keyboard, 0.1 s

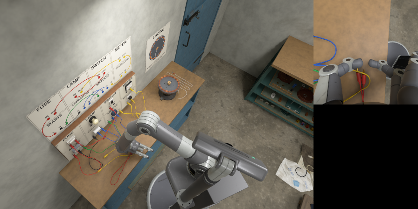R -37 1528 577, 33 89 33, 83 -10 -55, 13, tips 0 -19 158, 30 124 158, 0 17 160, -30 118 163. Base. Camera 2381, 6 85 53, 100 -7 0

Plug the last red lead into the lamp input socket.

> f1 ring 0 -1 1
